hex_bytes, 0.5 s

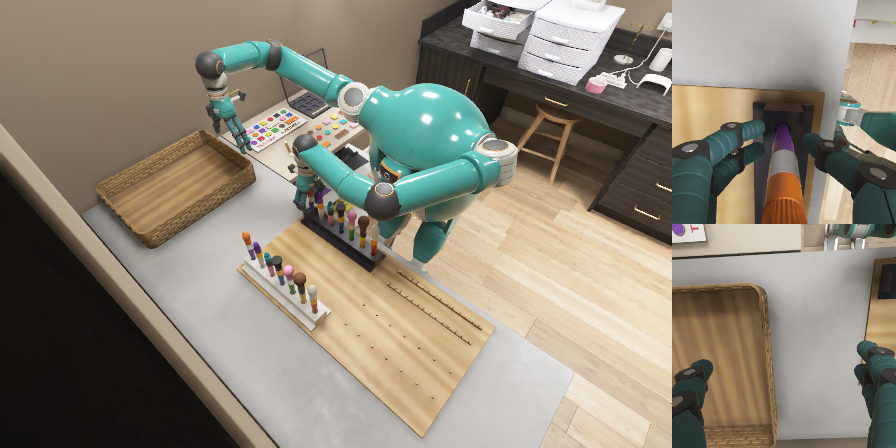R -347 689 942, 0 100 0, 74 0 -67, 126, tips 0 -75 146, 12 74 147, -12 74 147. L -101 872 824, 0 100 0, 68 0 74, 34, tips 0 26 146, 12 -25 146, -12 -25 147. Base. Camera 955, -2 76 64, 100 2 0

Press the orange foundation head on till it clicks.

8008008008008008000008008008008008008008008008008077FA651800800800A068008677FF80079B80180079D801800800800
